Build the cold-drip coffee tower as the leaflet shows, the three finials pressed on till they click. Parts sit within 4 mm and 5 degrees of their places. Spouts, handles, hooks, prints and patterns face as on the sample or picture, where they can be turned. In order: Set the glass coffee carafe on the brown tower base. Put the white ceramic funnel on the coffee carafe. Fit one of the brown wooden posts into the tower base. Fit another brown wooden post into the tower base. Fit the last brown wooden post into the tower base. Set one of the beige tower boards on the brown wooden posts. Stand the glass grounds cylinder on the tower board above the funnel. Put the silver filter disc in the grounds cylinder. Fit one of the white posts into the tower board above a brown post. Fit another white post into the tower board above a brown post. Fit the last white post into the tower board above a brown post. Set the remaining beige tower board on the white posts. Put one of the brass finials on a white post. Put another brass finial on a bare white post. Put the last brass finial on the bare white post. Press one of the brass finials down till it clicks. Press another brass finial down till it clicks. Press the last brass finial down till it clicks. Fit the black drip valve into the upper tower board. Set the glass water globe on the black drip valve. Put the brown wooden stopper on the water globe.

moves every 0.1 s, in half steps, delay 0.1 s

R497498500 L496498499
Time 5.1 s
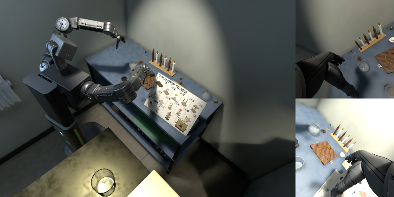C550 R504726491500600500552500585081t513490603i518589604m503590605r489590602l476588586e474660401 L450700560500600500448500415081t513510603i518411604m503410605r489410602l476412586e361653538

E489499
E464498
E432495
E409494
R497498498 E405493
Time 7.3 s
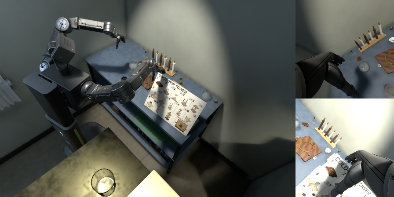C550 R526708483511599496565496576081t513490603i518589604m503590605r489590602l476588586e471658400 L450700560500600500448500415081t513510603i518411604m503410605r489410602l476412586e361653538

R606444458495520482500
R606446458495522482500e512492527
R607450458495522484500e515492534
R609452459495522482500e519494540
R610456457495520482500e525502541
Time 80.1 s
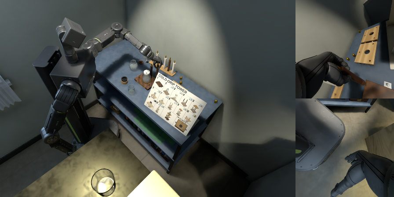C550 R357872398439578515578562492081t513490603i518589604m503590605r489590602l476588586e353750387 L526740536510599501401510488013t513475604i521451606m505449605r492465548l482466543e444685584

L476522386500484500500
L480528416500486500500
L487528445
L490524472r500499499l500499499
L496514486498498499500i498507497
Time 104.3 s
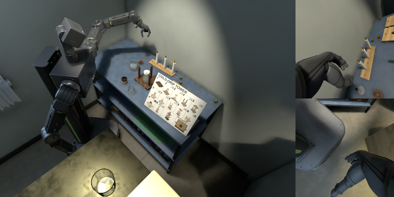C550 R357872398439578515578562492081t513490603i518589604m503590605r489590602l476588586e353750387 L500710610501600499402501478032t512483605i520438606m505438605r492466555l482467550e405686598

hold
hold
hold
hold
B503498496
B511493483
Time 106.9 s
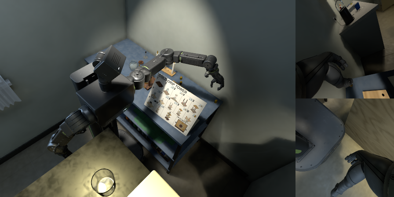C550 R378872378461578549556562446081t513490603i518589604m503590605r489590602l476588586e368750373 L624713459499600500409499541032t512483605i520438606m505438605r492466555l482467550e540687507

hold
hold
hold
hold
hold
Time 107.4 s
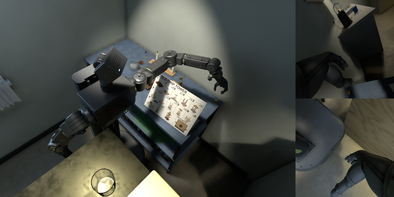C550 R379872379462578550555562444081t513490603i518589604m503590605r489590602l476588586e369750373 L625712454500600500410500543032t512483605i520438606m505438605r492466555l482467550e544687502

hold
hold
hold
E507500
E530501
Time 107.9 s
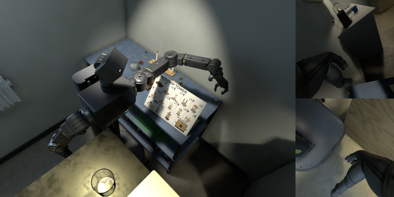C550 R379872378462578550555562444081t513490603i518589604m503590605r489590602l476588586e369750373 L626712454500600500410500543032t512483605i520438606m505438605r492466555l482467550e544687502

E562501
E596502
E622502
E634502
E630502
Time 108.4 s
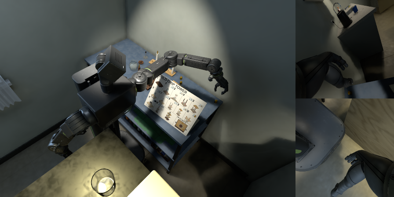C550 R379872378462578550555562444081t513490603i518589604m503590605r489590602l476588586e369750373 L626712454500600500410500543032t512483605i520438606m505438605r492466555l482467550e544687502

E610502
E577501
hold
hold
hold
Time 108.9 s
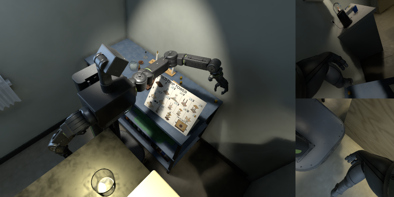C550 R379872378462578550555562444081t513490603i518589604m503590605r489590602l476588586e369750373 L626712454500600500410500543032t512483605i520438606m505438605r492466555l482467550e544687502

hold
hold
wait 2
L498514499500492500500t500504500i500496500m500495500
L497532500500484500500t500510500i500490500m500490500
L496558505500474500500t500515500i500485500m500485500
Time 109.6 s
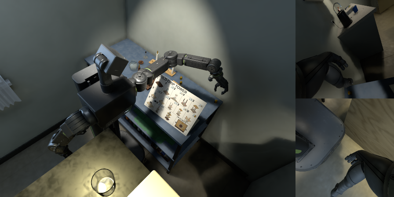C550 R379872378462578550555562444081t513490603i518589604m503590605r489590602l476588586e369750373 L626713454500600500409500541036t512485605i520436606m505436605r492466555l482467550e543687503

L493578508500464500500t500517500i500484500m500484500
L490592515500458500500i500489499
L486596525500454500500
L480592538500452500500
L475586550500452500500
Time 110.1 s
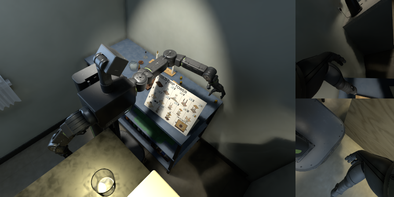C550 R379872378462578550555562444081t513490603i518589604m503590605r489590602l476588586e369750373 L624731457500600500401500515072t512503605i520418605m505418606r492466555l482467550e540686505

L470576562501452498500
L467566572501452498500
L463558579500452500500
L462552584500452500500e470498522
L461550585500452500500
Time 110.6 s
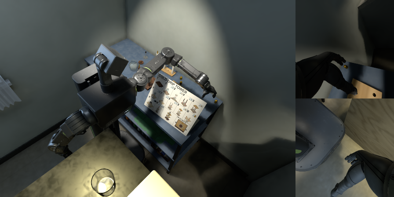C550 R379872378462578550555562444081t513490603i518589604m503590605r489590602l476588586e369750373 L618746471500600500402500480073t512504605i520418605m505418606r492466555l482467550e534685510

L462552584500452500500
L463560576502452501500
L469570566502452501500
L475580550502452501500
L484582534500456500500
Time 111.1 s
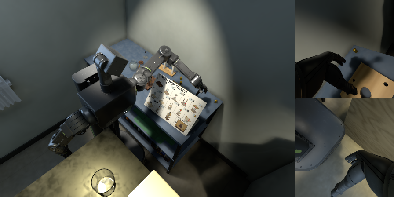C550 R379872378462578550555562444081t513490603i518589604m503590605r489590602l476588586e369750373 L611758487500600500415500448073t512504605i520418605m505418606r492466555l482467550e532685512

L491570519501464498500
L495552509503474500500
L497530503503484500500
L497518500
L498506499500496500500
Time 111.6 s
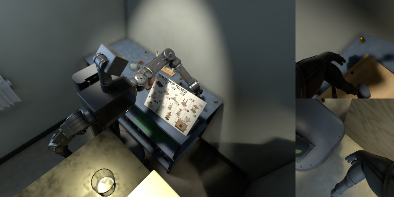C550 R379872378462578550555562444081t513490603i518589604m503590605r489590602l476588586e369750373 L610771491500600500427500431073t512504605i520418605m505418606r492466555l482467550e537687508

hold
hold
L498500499
hold
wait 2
L500516497
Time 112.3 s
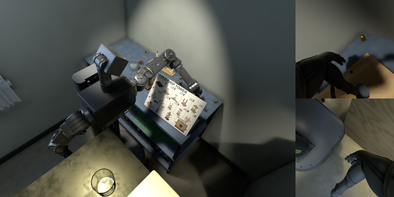C550 R379872378462578550555562444081t513490603i518589604m503590605r489590602l476588586e369750373 L610772491500600500428500430073t512504605i520418605m505418606r492466555l482467550e538687508

L500534497
L501544498
L501542498
L501530498
L498518499
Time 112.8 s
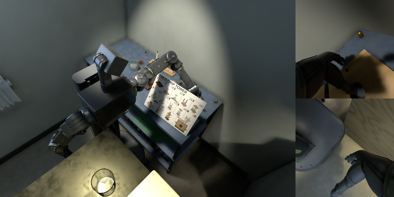C550 R379872378462578550555562444081t513490603i518589604m503590605r489590602l476588586e369750373 L610779491500600500428500430073t512504605i520418605m505418606r492466555l482467550e541689505

L498508499500498500500
hold
hold
L498500499
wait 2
Lt500497500i500506501m500504500
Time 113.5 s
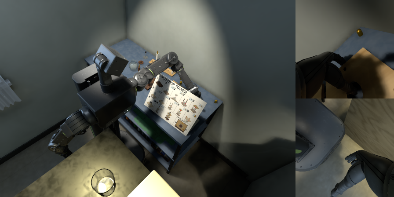C550 R379872378462578550555562444081t513490603i518589604m503590605r489590602l476588586e369750373 L610781491500600500429500430073t512504605i520418605m505418606r492466555l482467550e542690504

Li500506501
Li500505500m500504500
Lt500498500i500503500m500505500
Lt500498500i500502500m500505500
Lt500497500i500504500m500505500
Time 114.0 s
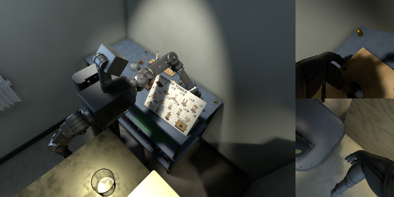C550 R379872378462578550555562444081t513490603i518589604m503590605r489590602l476588586e369750373 L610781491500600500429500430063t512500605i520424606m505424606r492466555l482467550e542690504

Lm500505500
Lt500498500m500500499
Lt500498500i500504500m500498500
Li500504500
Lt500498499i500500499
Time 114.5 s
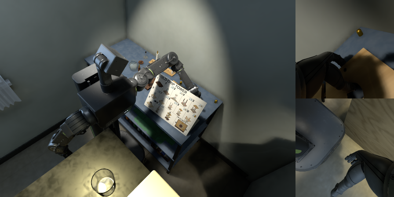C550 R379872378462578550555562444081t513490603i518589604m503590605r489590602l476588586e369750373 L610781491500600500429500430057t512497605i520429606m505426605r492466555l482467550e542690504

Lt500495500i500502500m500504500
Lt501477498i499511499m500513498r500500498l500500498
Lt503461492i498520497m500520495
L498488499t504457489i498523496m499520494r500500497l501500498
L498474499t504456486i498526494m499523493l501500498
L498452499t504456486r500500498
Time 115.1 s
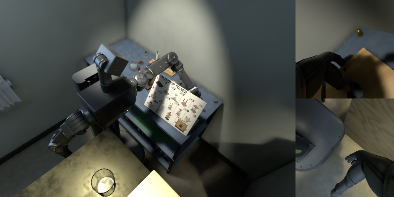C550 R379872378462578550555562444081t513490603i518589604m503590605r489590602l476588586e369750373 L610781491500600500429500430051t512494605i520430605m505430605r492466553l482467548e542690504

L498430499r500500498l500500498
L498408499r500500498l500500498e461488533
L498388499e457488532
L498376499m500522494r500500498l500499498
L498372499
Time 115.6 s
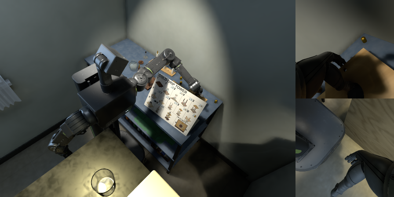C550 R379872378462578550555562444081t513490603i518589604m503590605r489590602l476588586e369750373 L610764491500600500429500430051t513494605i519430605m505430605r492467550l482467545e534686510

L498370499e469472518
L498370499i498525495r500499499l500499498e474456512
L498370499e479444506
L498370499e484440500
L498372499e488440495
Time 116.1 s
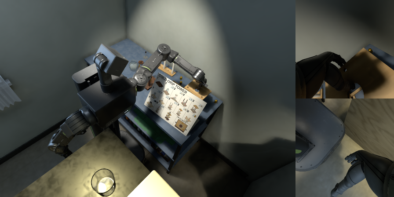C550 R379872378462578550555562444081t513490603i518589604m503590605r489590602l476588586e369750373 L610737491500600500429500430051t513494605i520430605m506430605r492466548l482465543e528678513

L500380497r500499499e487440494
L498398496e491448492
L498424496e492462493
L500450497e498474493
L501470498r499499499e497480495
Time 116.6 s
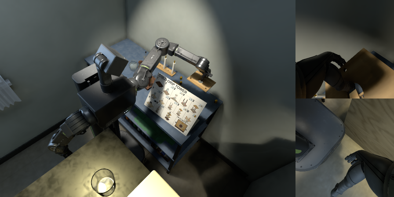C550 R379872378462578550555562444081t513490603i518589604m503590605r489590602l476588586e369750373 L610717491500600500429500430051t513494605i520430605m506430605r492465547l482465543e527669512

Le497480495
L498492499
Le495482496
hold
hold
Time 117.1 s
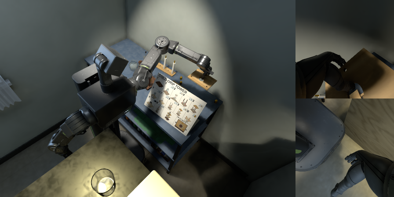C550 R379872378462578550555562444081t513490603i518589604m503590605r489590602l476588586e369750373 L610713491500600500429500430051t513494605i520430605m506430605r491464547l482465542e526665511

Le500492497
hold
hold
hold
hold
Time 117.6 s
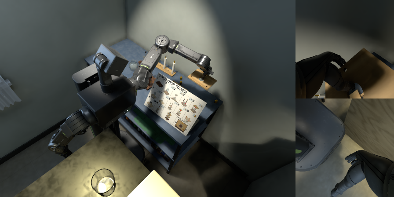C550 R379872378462578550555562444081t513490603i518589604m503590605r489590602l476588586e369750373 L610713491500600500429500430051t513494605i520430605m506430605r491464547l482465542e526663510

L500484487500508500500e500486494
L505468473500516500500e499472489
L510452445500526500500e504456477
L513444421500534500500e509442465
L514442401500540500500e511432454
L513442390498544499500e512430447
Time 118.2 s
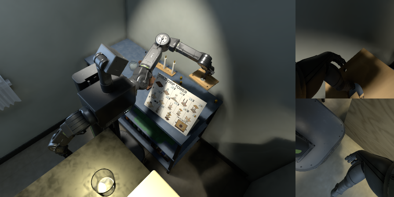C550 R379872378462578550555562444081t513490603i518589604m503590605r489590602l476588586e369750373 L611707484500600500421500439051t513494605i520430605m506430605r491464547l482465542e527657507

L510442382498548499500e514448454
L504442379498548499500
L498442380498548499500
L494444381499548502500
L487444383499548502500
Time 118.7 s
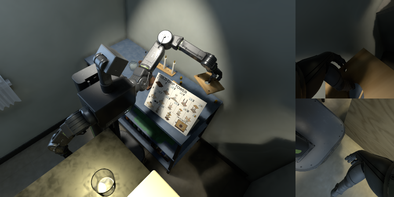C550 R379872378462578550555562444081t513490603i518589604m503590605r489590602l476588586e369750373 L613694458500600501404501471051t513494605i520430605m506430605r491464547l482465542e531647497

L480444382499548502500
L470442384498548499500e515484473
L462442388498548499500e511480472
L451442392498548499500e505478476
L440446395497548500500e503482479
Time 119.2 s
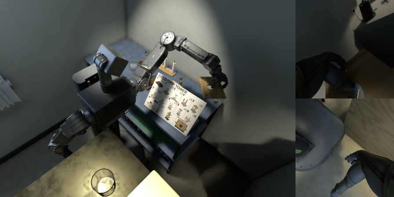C550 R379872378462578550555562444081t513490603i518589604m503590605r489590602l476588586e369750373 L610684437500600501400500501051t513494605i520430605m506430605r491464547l482465542e534645492

L426450405497548500500
L416456414499546502500
L405470429499544502500
L404486443500542500500
L421508463499536502500
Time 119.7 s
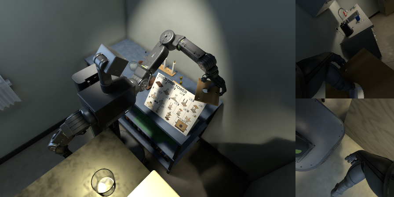C550 R379872378462578550555562444081t513490603i518589604m503590605r489590602l476588586e369750373 L595675417501600501406501533051t513494605i520430605m506430605r491464547l482465542e534642489

L448522481499528502500
L471522494499516502500
hold
hold
hold
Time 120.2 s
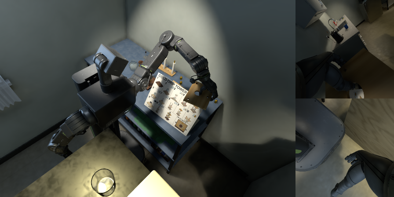C550 R379872378462578550555562444081t513490603i518589604m503590605r489590602l476588586e369750373 L584678413501600500413501550051t513494605i520431605m506430605r491464547l482465542e534645493

hold
hold
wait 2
L499498502t503455486i499525495m499522494
hold
hold
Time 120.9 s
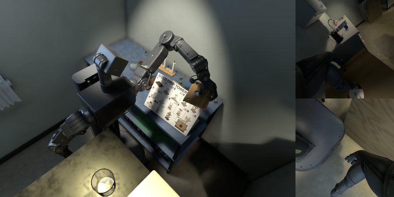C550 R379872378462578550555562444081t513490603i518589604m503590605r489590602l476588586e369750373 L584678413501600500413501550051t512494605i520431605m505430605r491464547l482465542e534645493

hold
B499499504
B495497515
B491494532
B486491548
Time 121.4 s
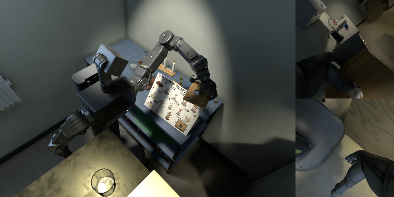C550 R379872377461578549556562446081t513490603i518589604m503590605r489590602l476588586e369750370 L584678417500600500412500548051t511494605i521431605m506430605r491464547l482465542e529645498

B483489560
B481487567
Lt506456486 B480487570
B481487568
B483488562
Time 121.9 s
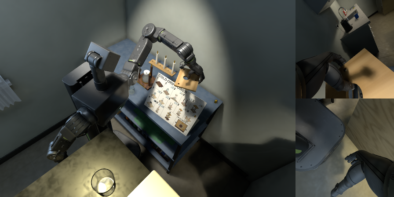C550 R380872367452578540566562458081t513490603i518589604m503590605r489590602l476588586e371750359 L571678448501600500404501529051t511494605i521431605m506430605r491464547l482465542e504645514

L501500497 B486490552
B489493538
B494496521
B497499510
B497502515
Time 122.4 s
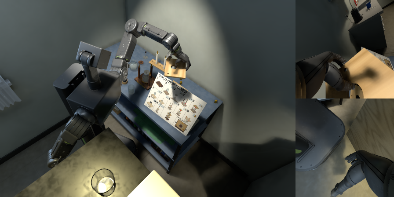C550 R381872359446578531573562470081t513490603i518589604m503590605r489590602l476588586e375750350 L556678470501600500401501512051t512494605i521431605m506430605r491464547l482465542e479645525

B493503530
B489504547
Lt506455486 B486505559
B484506568
B483506571
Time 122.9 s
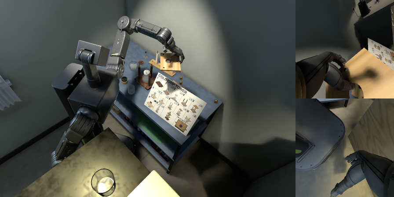C550 R388872357442578523576562481081t513490603i518589604m503590605r489590602l476588586e384750347 L544678494501600500400501497051t513494605i521431605m506430605r491464547l482465542e456645538

B483505569
B485505563
B488504553
B491503539
B495502522
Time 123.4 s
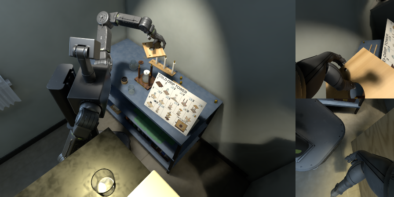C550 R397872356438578509578562499081t513490603i518589604m503590605r489590602l476588586e395750345 L518678525501600500403501475051t515494605i521431605m506431605r491464547l482465542e425645547

B498502510
B500504514
B499508529
Lt502455486i497525495m499521494 B498512546
B497516558
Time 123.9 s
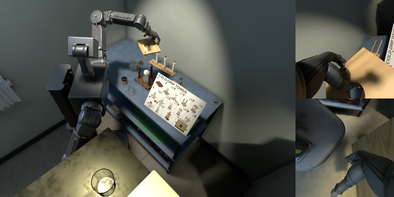C550 R401872357438578505578562504081t513490603i518589604m503590605r489590602l476588586e399750346 L512678533500600501405501468051t515494605i521431605m506431605r491464547l482465542e418645550

B497518567
B497519571
B497519570
B497517564
B497514554
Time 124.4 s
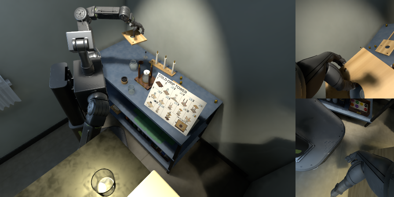C550 R417872367438578490575562522081t513490603i518589604m503590605r489590602l476588586e417750355 L482678564500600500415501447051t514494605i520431605m505431605r491464547l482465542e387645557

B498511541
B499507524
hold
hold
hold
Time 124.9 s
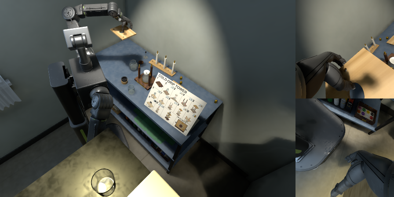C550 R423872373440578482572562532081t513490603i518589604m503590605r489590602l476588586e425750362 L463678578501600500423501436051t513494605i520431605m505431605r491464547l482465542e370645558

hold
hold
E499500
E488500
E465499
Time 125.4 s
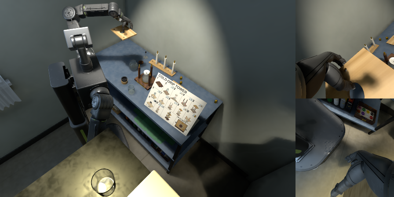C550 R423872373440578482572562532081t513490603i518589604m503590605r489590602l476588586e425750362 L464678577500600500423501437051t513494605i520431605m505431605r491464547l482465542e371645558

E433499
E400498
Lt502455486 E373497
E353496
E344496
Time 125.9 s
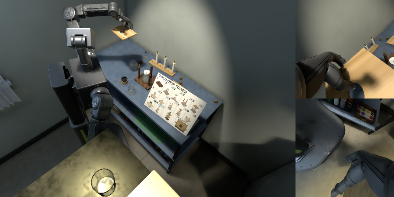C550 R423872373440578482572562532081t513490603i518589604m503590605r489590602l476588586e425750362 L464678577500600501423501437051t513494605i520431605m505431605r491464547l482465542e371645558

E346496
E359497
E383497
E414498
hold
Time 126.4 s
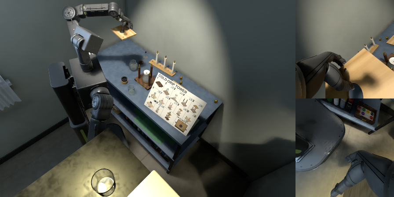C550 R423872373440578482572562532081t513490603i518589604m503590605r489590602l476588586e425750362 L464678577500600501423501437051t511494605i520431605m505430605r491464547l482465542e371645558

hold
hold
hold
hold
hold
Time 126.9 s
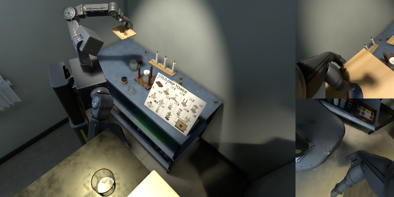C550 R423872373440578482572562532081t513490603i518589604m503590605r489590602l476588586e425750362 L464678577500600501423501437051t511494605i520431605m505430605r491464547l482465542e371645558

hold
Lt505455486
L496500509498496499500
L487506532492488497500
L473518566481474492500e482532515
L464538600472462485500e478560528
L465560610465456480500e479594544
L479574600464458477500e488626555
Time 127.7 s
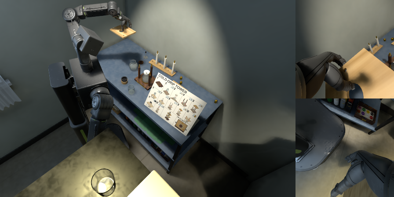C550 R423872373440578482572562532081t513490603i518589604m503590605r489590602l476588586e425750362 L460682588507599490433497426051t512494605i520431605m505430605r491464547l482465542e367654563

L494580579469464478500e503646558
L510574556475472480500e518644551
L522566535478480482500e522620538
L533562523481486482500t506455486e520582524
L543564516481488482500e518554515
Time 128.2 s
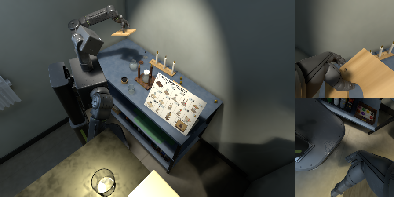C550 R423872373440578482572562532081t513490603i518589604m503590605r489590602l476588586e425750362 L459696602524593474449490415051t512494605i520431605m505430605r491464547l482465542e368677571

L552568510481488479500e518540513
L562568502479490478500e524536512
L568564497481494479500e531536512
Re504498505 L569554489482496480500e534528511
L560542488485498482500e529522511
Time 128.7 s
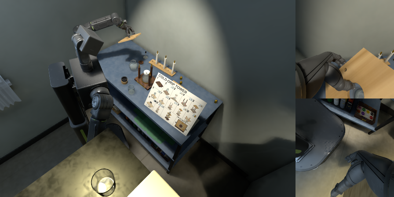C550 R423872373440578482572562532081t513490603i518589604m503590605r489590602l476588586e425750362 L471709604540584463453484413051t513494605i520431605m505430605r491464547l482465542e373687574

Re498500499 L545526488489498488500e523512506
L526512491
L512502494
hold
hold
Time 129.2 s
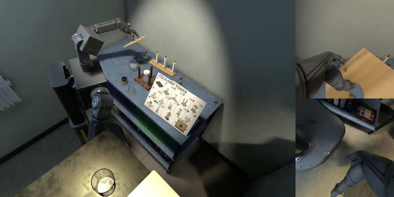C550 R423872373440578482572562532081t513490603i518589604m503590605r489590602l476588586e425750362 L480715602546578458453481414051t513494605i520431605m505430605r491464547l482465542e378690575

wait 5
L501498496
L509504487502502501500
L529520466505506506500
L554538438511514512500e545514512
L582554401518520520500e575516516
